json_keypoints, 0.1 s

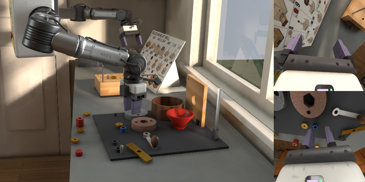R 287 -611 106, 0 0 -100, 28 -96 -1, 33. L 562 165 201, 12 -46 -88, -96 -26 0, 94. Base. Camera -142 -1784 563, 34 89 -30, 94 -35 2
{"right": {"points": [287.8, -611.3, 225.9, 279.9, -585.2, 106.0, 294.6, -636.4, 105.8]}, "left": {"points": [547.2, 220.3, 305.7, 507.2, 149.5, 200.6, 617.2, 179.6, 200.4]}, "base": [0.0, 0.0, 0.000]}

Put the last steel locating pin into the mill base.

{"right": {"points": [262.2, -660.8, 221.2, 254.4, -635.2, 101.3, 269.7, -686.3, 101.2]}, "left": {"points": [547.2, 220.0, 305.8, 507.1, 149.2, 200.7, 617.1, 179.2, 200.4]}}
